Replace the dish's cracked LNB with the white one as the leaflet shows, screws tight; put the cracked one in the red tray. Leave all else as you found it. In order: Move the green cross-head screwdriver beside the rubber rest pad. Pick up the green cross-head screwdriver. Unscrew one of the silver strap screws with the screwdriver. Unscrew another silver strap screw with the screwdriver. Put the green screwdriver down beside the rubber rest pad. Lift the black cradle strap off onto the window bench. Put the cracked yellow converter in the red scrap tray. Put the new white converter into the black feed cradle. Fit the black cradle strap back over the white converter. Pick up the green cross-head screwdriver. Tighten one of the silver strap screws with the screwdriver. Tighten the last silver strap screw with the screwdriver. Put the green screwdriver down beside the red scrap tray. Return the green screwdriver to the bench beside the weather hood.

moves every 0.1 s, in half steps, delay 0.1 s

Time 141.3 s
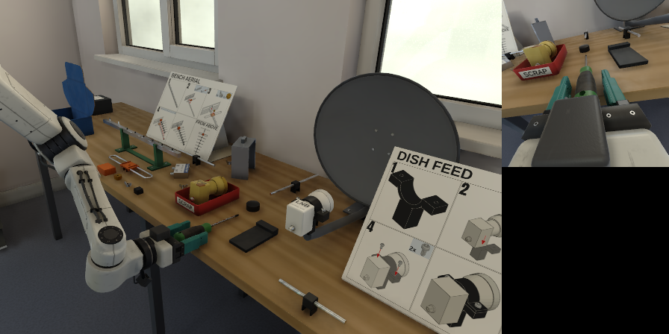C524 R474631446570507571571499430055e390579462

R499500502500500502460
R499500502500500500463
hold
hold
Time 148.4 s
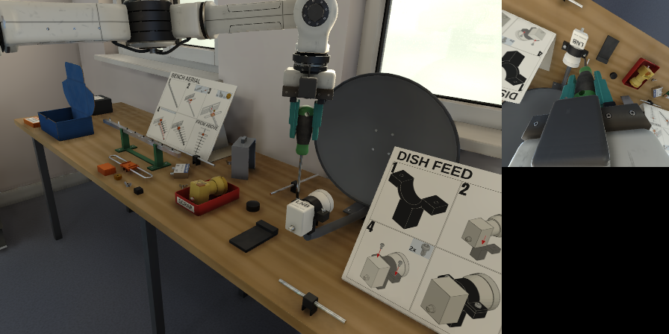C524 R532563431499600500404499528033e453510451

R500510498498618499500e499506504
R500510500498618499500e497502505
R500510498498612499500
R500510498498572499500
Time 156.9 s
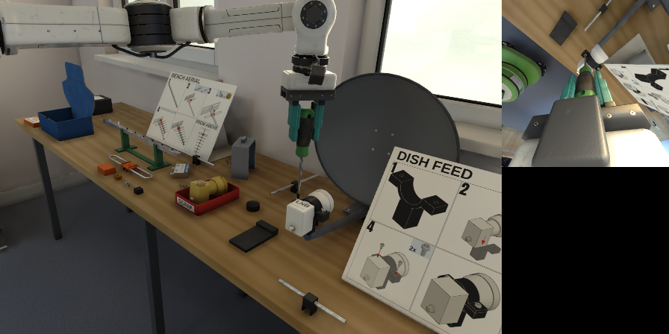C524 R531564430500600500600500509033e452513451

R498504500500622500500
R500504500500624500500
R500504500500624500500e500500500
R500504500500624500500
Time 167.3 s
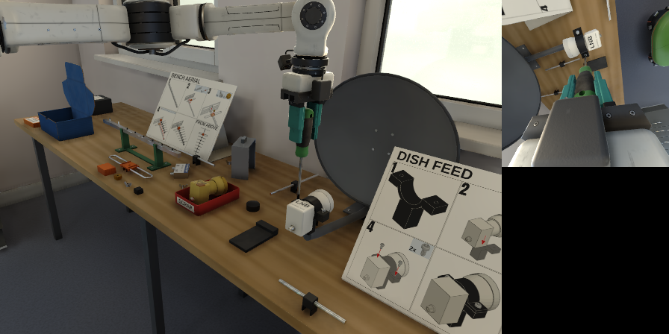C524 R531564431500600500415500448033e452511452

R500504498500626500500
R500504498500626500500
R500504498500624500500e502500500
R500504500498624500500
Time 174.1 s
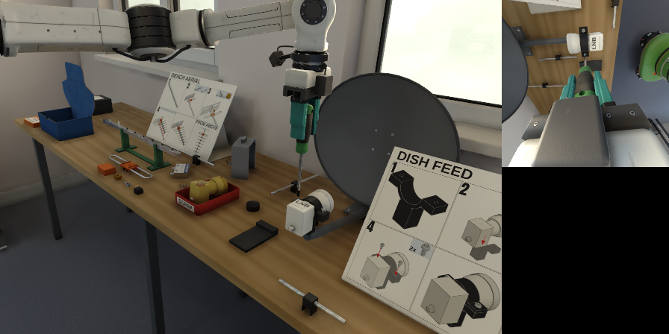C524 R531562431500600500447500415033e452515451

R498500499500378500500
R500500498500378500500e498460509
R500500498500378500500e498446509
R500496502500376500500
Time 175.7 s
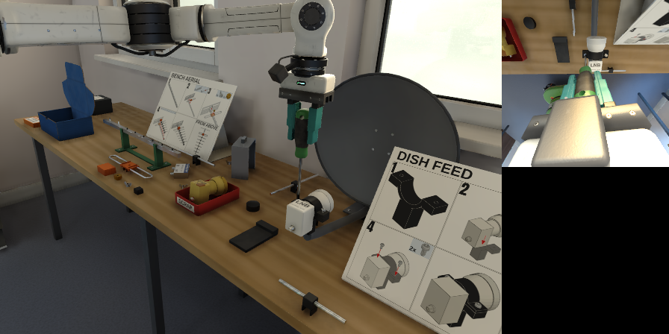C524 R531564431500600500577500437033e452512452

R500504500500614500500
R500504500500614500500
R500504500500612500500
R500504500500612498500e500498502
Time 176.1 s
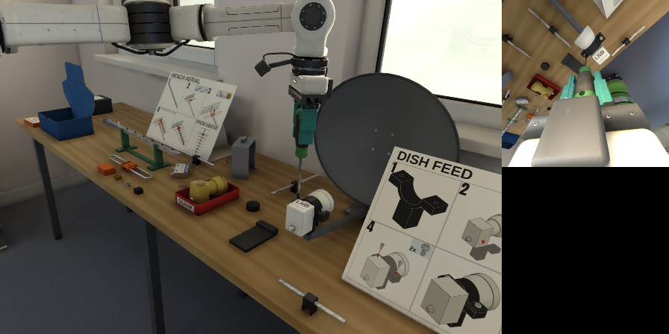C524 R531564431499600500506500400033e452511452

R500504500500614500500
R500504500500614500500
R500504500500612500500e502500500
R500504500498612500500
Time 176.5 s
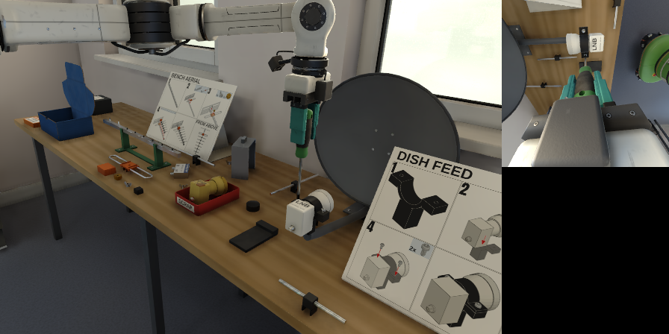C524 R531564431500600500440500420033e452511452

R500504500498614500500
R500504500500614500500e502500500
R500504500500606500500
R500504500500570500500
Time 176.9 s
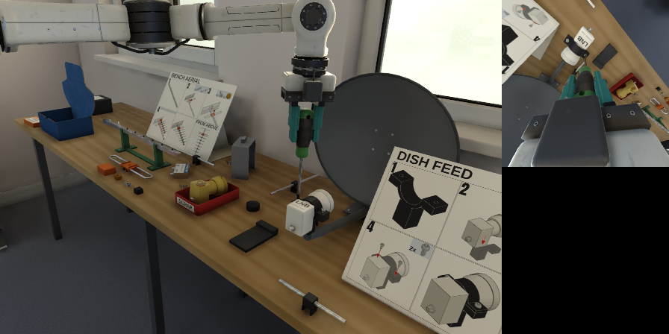C524 R532565431500600500401500488033e452511452

R500504498500530500500
hold
hold
R500490500
R500476500500500500500
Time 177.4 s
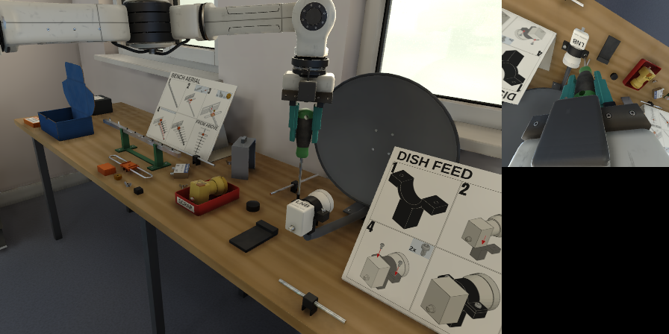C524 R532565431500600500401500517033e452511452

R498468500500476500500
R498462499500448500500e503472497
R500478498500420500500
R502476500500402500500
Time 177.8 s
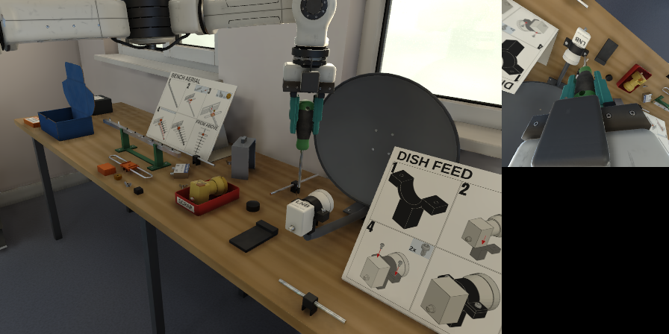C524 R531560431500600500400500499033e452508452

R503476495500392502500
R508484490500386502500
R513490485502382501500e509490479
R517494484500382500500e511490479
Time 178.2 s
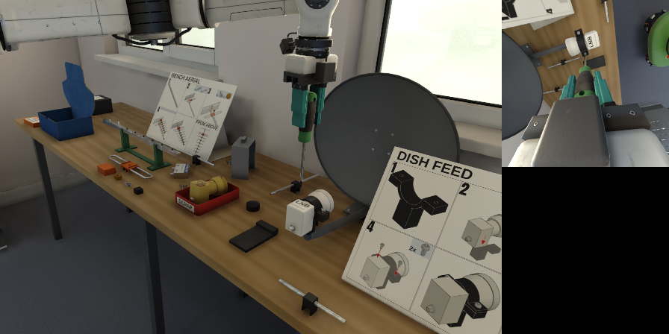C524 R532556430499600500429499429033e453506450

R520496479500384500500e516494472
R520500479500384500500e519500469
R519498477502382500500e521500466
R520498479500382500500e517498467
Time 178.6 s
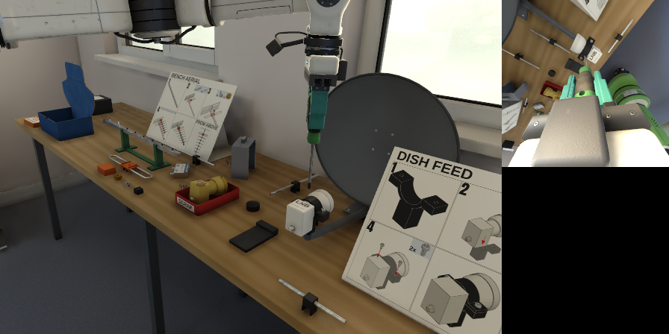C524 R536555426500600500507500400033e457505444

R522500478500384500500e516498463
R522500478500384500500e517498461
R518502481500382500500e516500465
R513506487500382500500e512502474
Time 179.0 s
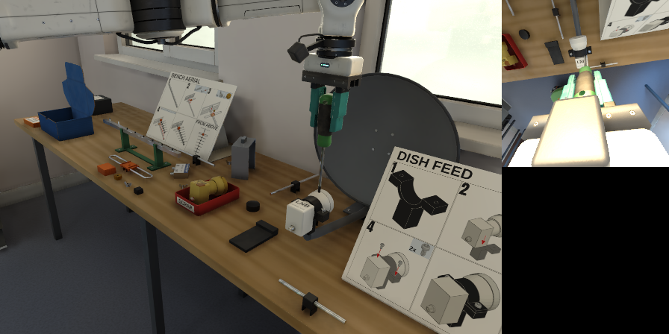C524 R541555421500600500581500441033e460505436

R508510490500384500500e508504484
R504512493500384500500e506506490
R504514499502386500500e505506495
R502516500500390500500
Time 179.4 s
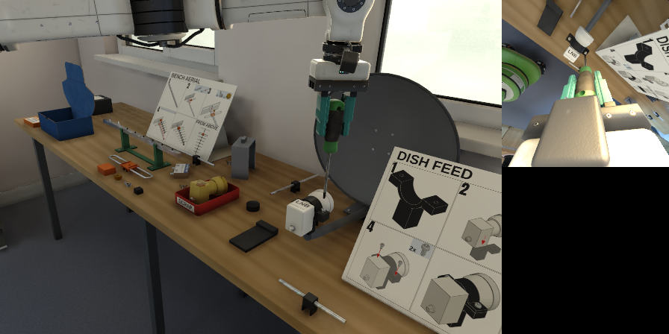C524 R543557419500600500597501523033e462506431

R500520498500404500500
R500518500500422500500
R500512500500444500500
R500508500500464500500
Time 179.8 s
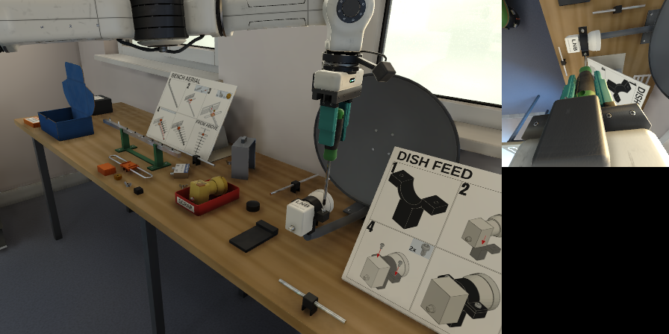C524 R543561419500600500560500580033e462508432

R500502500500484500500
hold
hold
R500498500500500500500
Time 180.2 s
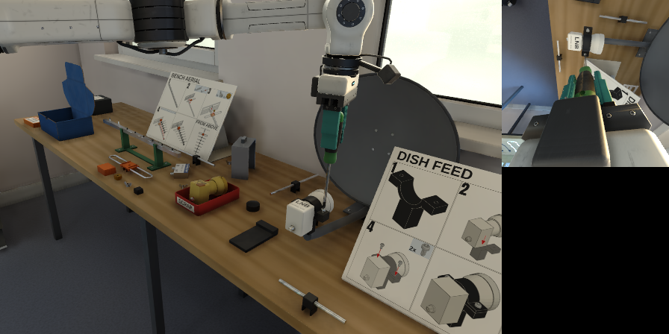C524 R543562419500600500546500589033e462509432

R498500500
R498506500
R498512500500506500500
R500510500500546500500
R498506500500592500500
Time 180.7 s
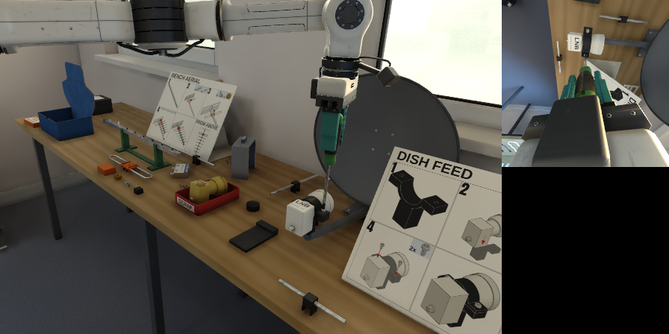C524 R543563419500600500547500588033e462509432

R498504500500614500500
R498504500500618500500
R498504500500618500500
R498504500500618500500
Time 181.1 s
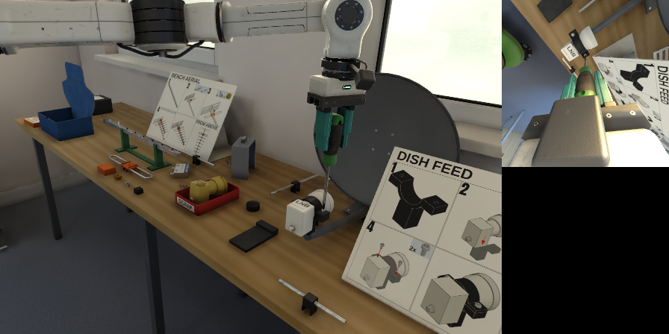C524 R543564419500600500594500533033e462510432

R498504500500618500500
R498504500500618500500
R499504502500618500500
R499504502500618500500
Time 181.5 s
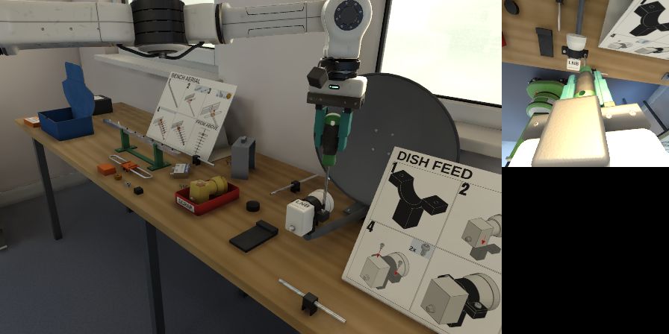C524 R543564419500600500587500450033e462511433

R500504502500618500500
R500504502500618500500
R500504500502618500500
R500504500502618500500
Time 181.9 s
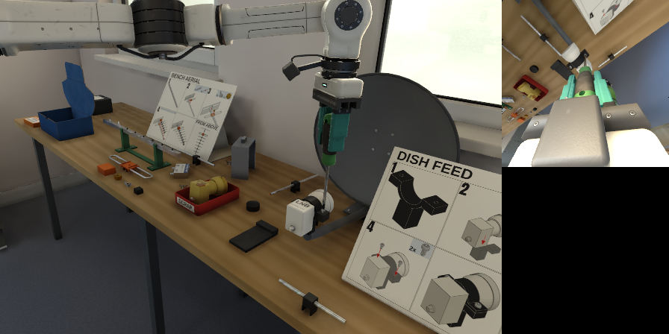C524 R543564419500600500518500402033e462511432

R500504502500618500500
R500504502500618500500
R500504500500618500500
R500504500500618500500
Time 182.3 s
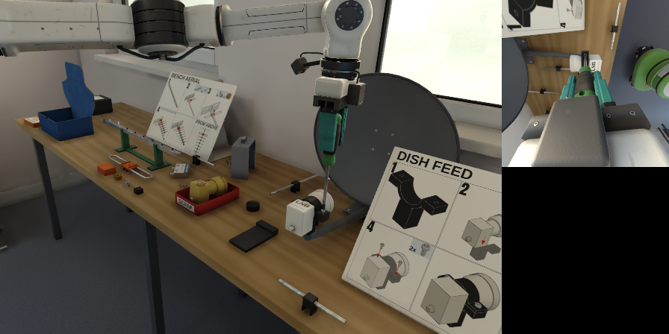C524 R543564419500600500437500422033e462511432

R500504500500618500500
R500504500500618500500
R500504500500618500500
R500504500500618500500
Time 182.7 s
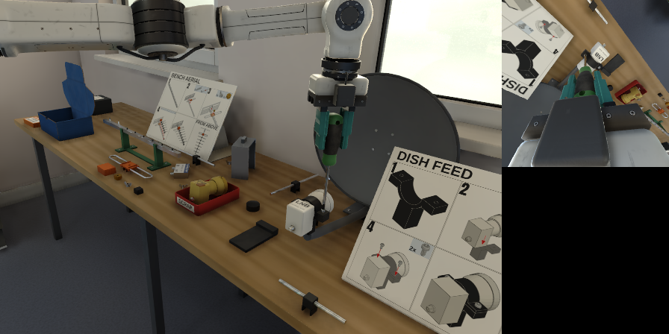C524 R543564419500600500400500497033e462512432

R500504500500618500500
R500504498500618500500
R500504498500618500500
R500504498500610500500
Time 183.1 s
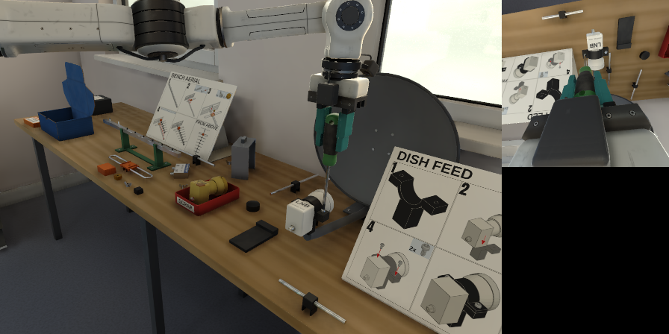C524 R543564419500600500425500566033e462512432

R500504500500570500500
R500504500500528500500
hold
hold
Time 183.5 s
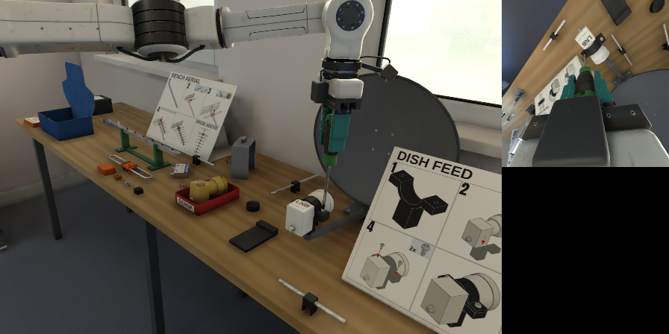C524 R543564419500600500478500598033e462512431

R500492500500450500500
R498480500500400500500
R498480500500380500500
R500490500500380502500
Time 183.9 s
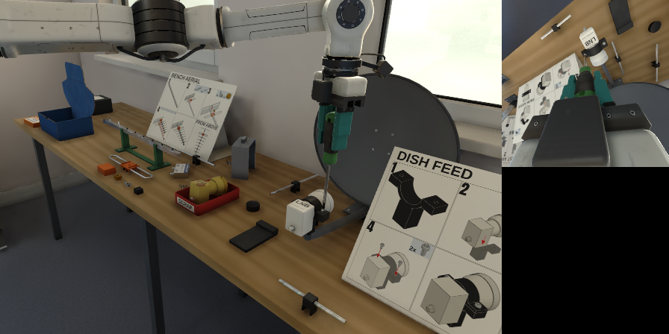C524 R543562419500600500446500584033e462512432

R500500500500378502500
R500500500502378500500
R499500502502378500500e499500502
R498500500500378500500
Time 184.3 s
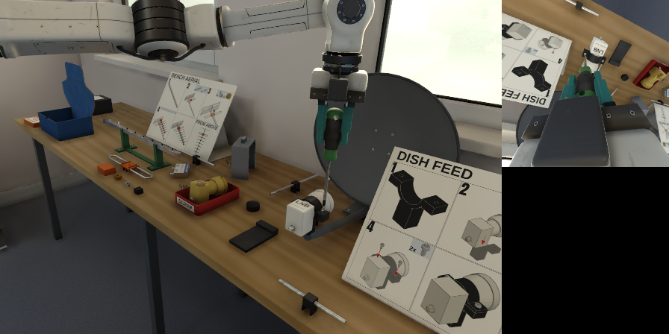C524 R543561419500600500401500511033e462512431

R498500500500378500500
R498500499500378500500
R498500499500378502500e502500500
R498502499500378502500
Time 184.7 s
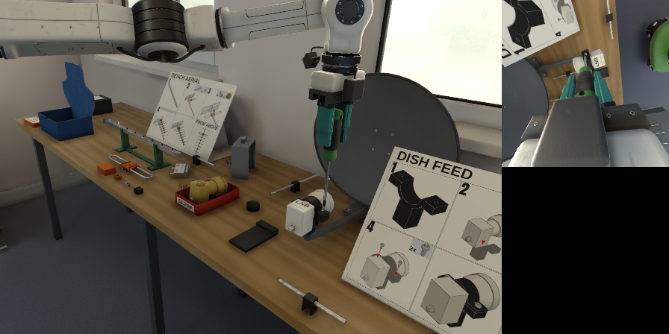C524 R543561419500600500429500429033e462513432

R500502498500378500500
R500500498500378500500
R498500500500378500500e499500504
R500500498500378500500
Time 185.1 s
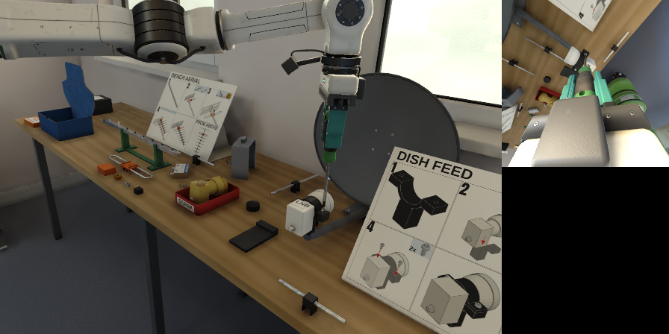C524 R543562419499600500511500401033e462514432

R500500500500378500500
R500500498500378500500
R500500498500378500500
R500502498500378500500
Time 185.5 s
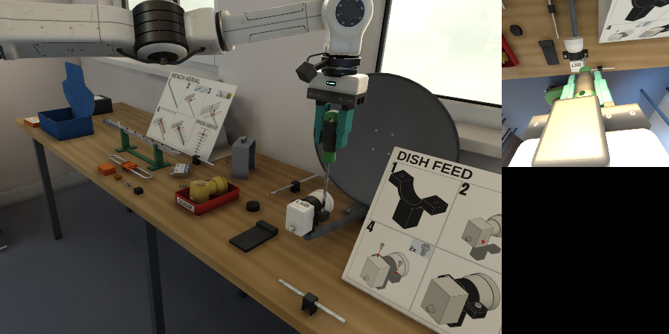C524 R543562419499600500585500447033e462514432

R500508500500378500500e502500500
R500514500500394500500
R500510500500476500500
R498506500500568500500
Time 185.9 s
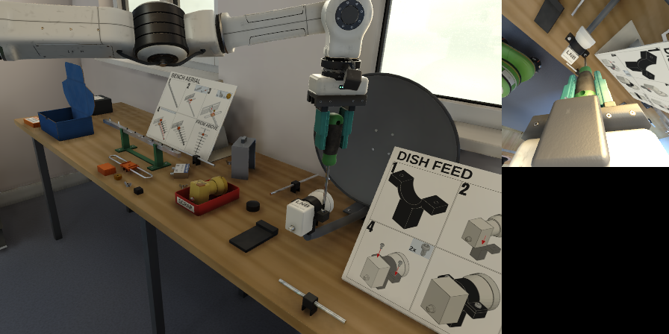C524 R543564419500600500596500529033e462515432

R498506500500614500500
R499506502500624500500
R499506502500624500500
R499506502500624500500
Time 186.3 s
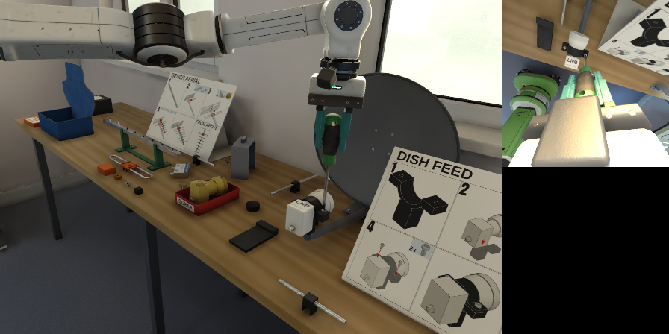C524 R543564419500600500597500476033e462515432

R500506500500624500500
R500506500502624500500e502492500
R500506500500626500500
R500506502500626500500
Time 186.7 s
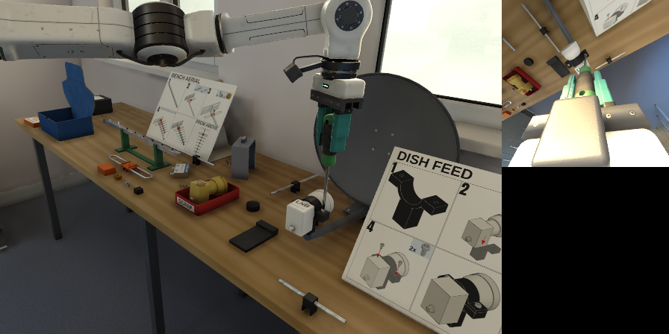C524 R543564419500600500542500409033e462514432

R500506502500624500500
R500506502500624500500
R500506502500624500500
R500506500500624498500
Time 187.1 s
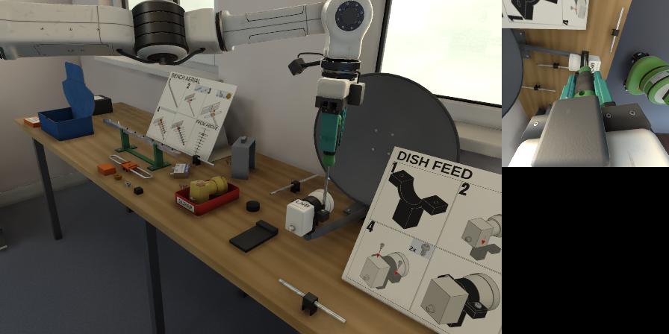C524 R543564419499600500446499416033e462514432

R500506500500626498500
R502506500500626500500e501496498
R502506500500624500500
R500506500500624500500
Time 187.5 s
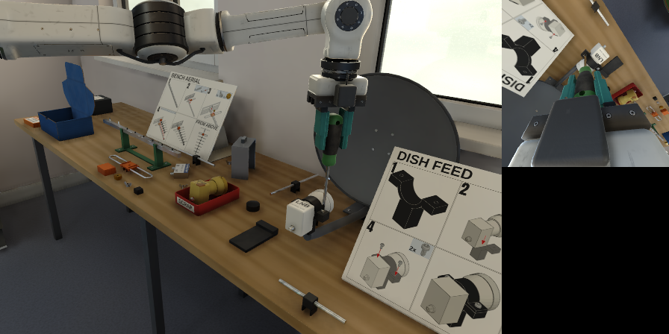C524 R543564419500600500400500491033e462513432

R500506500500624498500
R500506498500624500500
R500506498500626500500
R500502498500610500500
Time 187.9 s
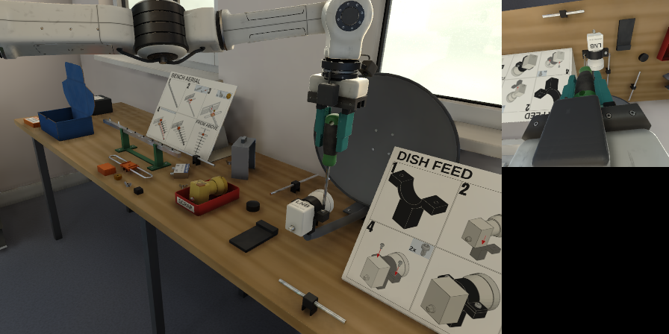C524 R543564419500600500430500571033e462513431

R500492500500526500500e501490504
R500480502500434500500e500484498
R499480502500388500500e498488500
R498492500500380500500e499498502
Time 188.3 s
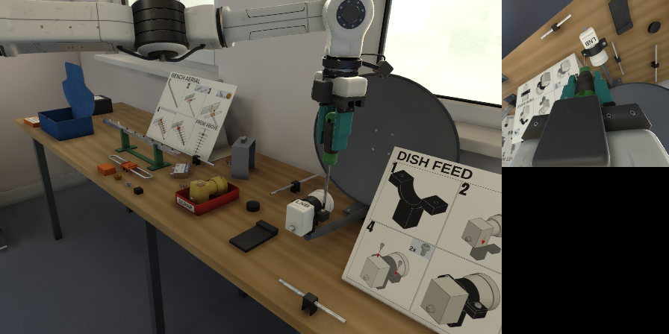C524 R543562419500600500446500584033e462511431

R498498500500378500500
R500500500500378500500
R498500500500378502500
R498500500500378502500
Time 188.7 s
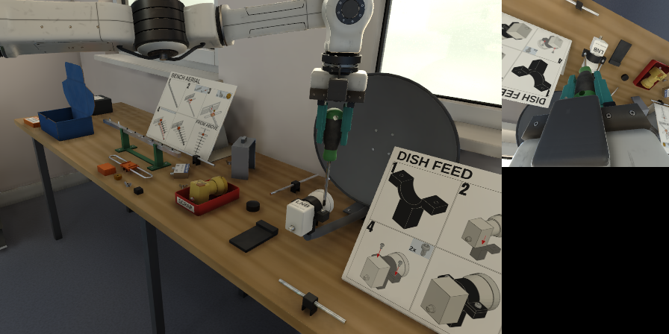C524 R543561419500600500401500511033e462512432

R498500500500378500500
R500500498500378500500e499500504
R498500499500378500500
R498500499500378502500
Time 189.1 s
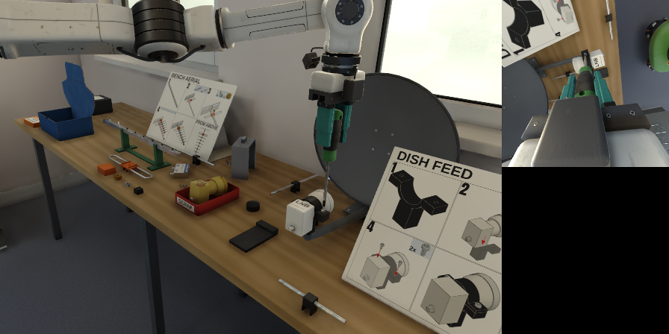C524 R543562419500600500429500429033e462513432

R498504500500378502500
R500500498500378500500
R500500500502378500500e500500502
R500500500500378500500
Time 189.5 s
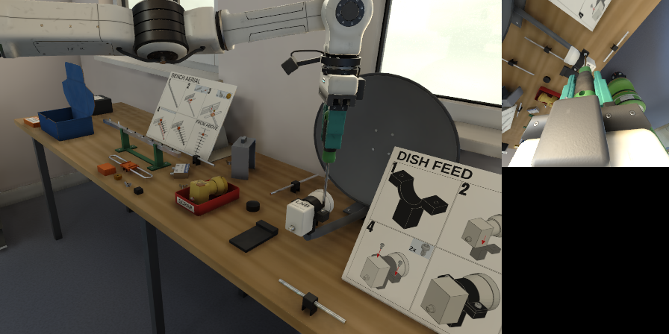C524 R543562419500600500511500401033e462514432

R500498498500378500500
R500500498500378500500
R500502498500378500500
R500502498500378500500
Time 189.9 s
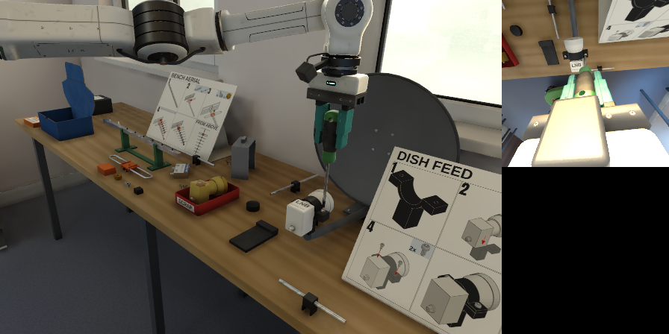C524 R543562419500600500585500447033e462514432

R500506500500378500500e502498500
R502514500500386500500
R500510502500428500500
R500504500500472500500
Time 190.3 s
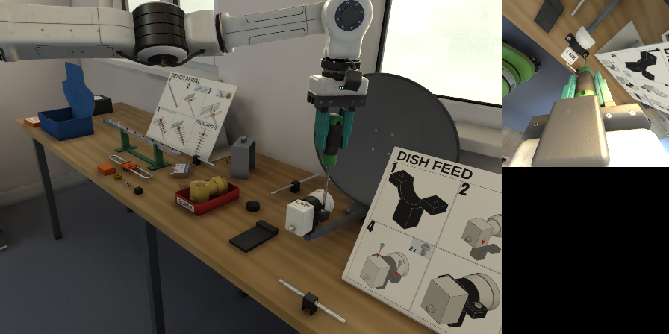C524 R543564419500600500595500531033e462515432

hold
hold
R498506500500550500500
R498506500500602500500
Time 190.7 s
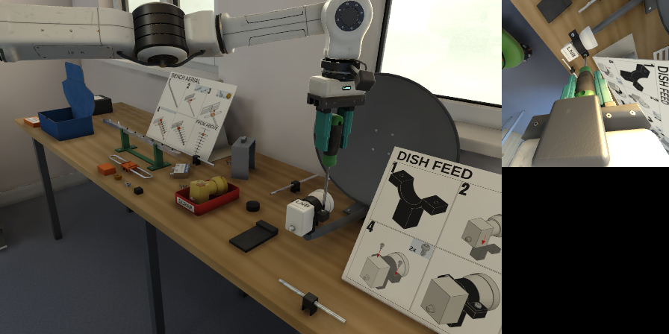C524 R543564419500600500590500543033e462515432

R498506500500622500500
R498506500500624500500
R499506502500624500500
R499506502500624500500
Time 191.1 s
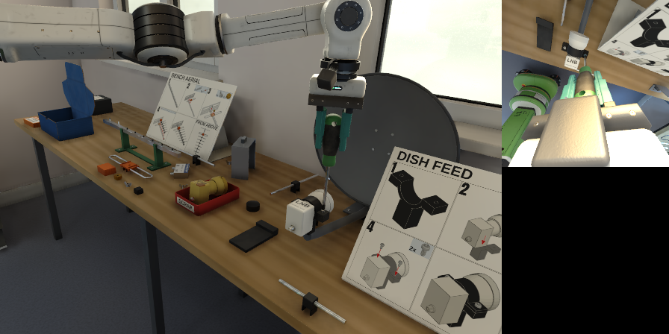C524 R543564419500600500594500466033e462515432

R500506502500626500500e499494502
R500506502500626500500
R500506502500624500500
R500506500502624500500
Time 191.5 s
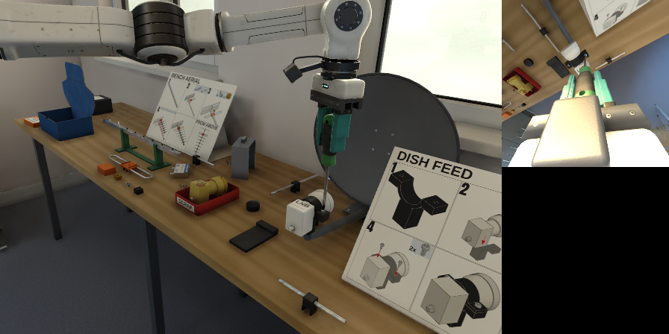C524 R543564419500600499531499405033e462514432

R500506500502624500500
R500506502500626500500
R500506502500626500500
R500506502500624500500
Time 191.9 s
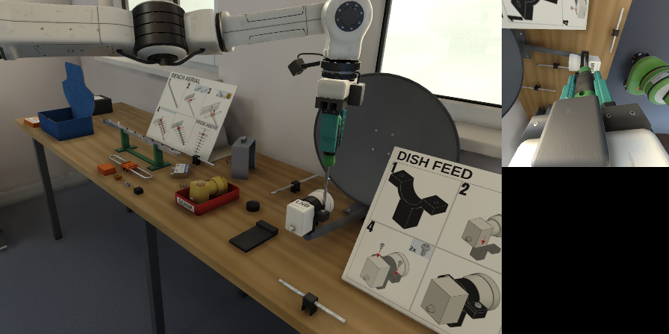C524 R543564419500600500445500416033e462514432

R500506500500624500500e500494502
R500506500500624500500
R500506500500624498500
R500506500500626500500
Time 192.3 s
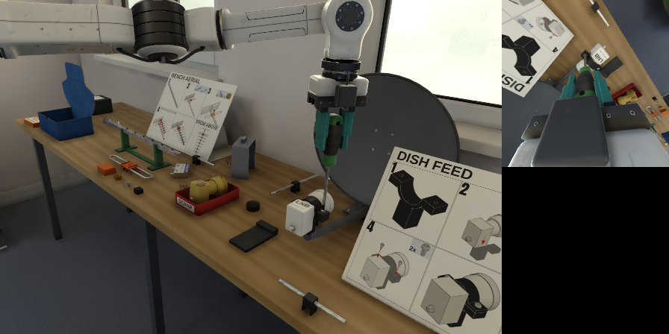C524 R543564419500600500400499490033e462513432

R500506500500626500500
R500506500500624500500
R500506500500624498500
R500504498500608498500
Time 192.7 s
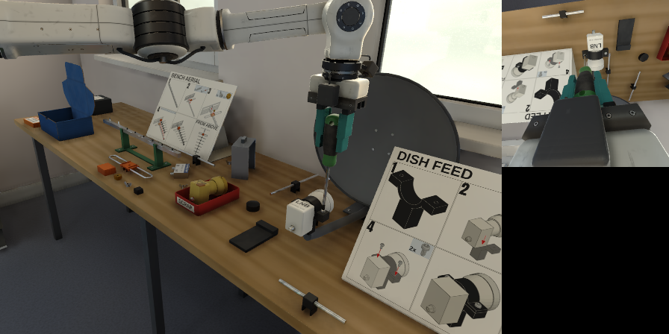C524 R543564419499600500430500572033e462513431

R500492500500526500500
R500480500500436500500e502484500
R500480500500390500500e500484500
R500492502500380500500e502494501
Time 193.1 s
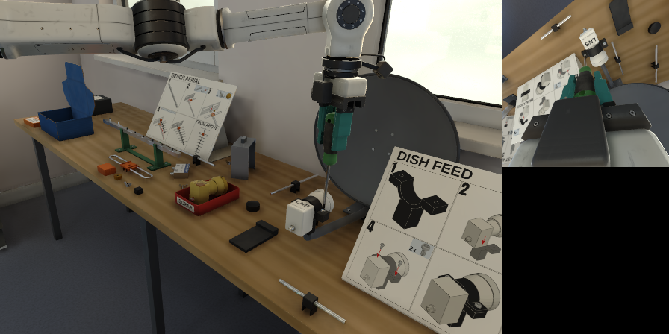C524 R543562419500600500446500584033e462512431

R498500500500378500500
R498500500500378502500
R498500500500378502500
R500500500500378500500
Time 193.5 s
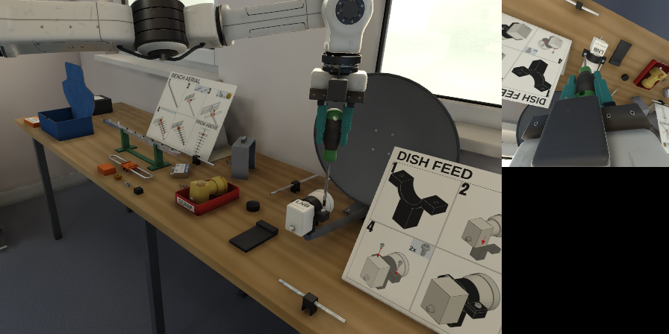C524 R543561419500600500401500511033e462512432

R498500500502378500500
R498500500500378502500
R498502499500378502500e502498500
R498500499500378500500
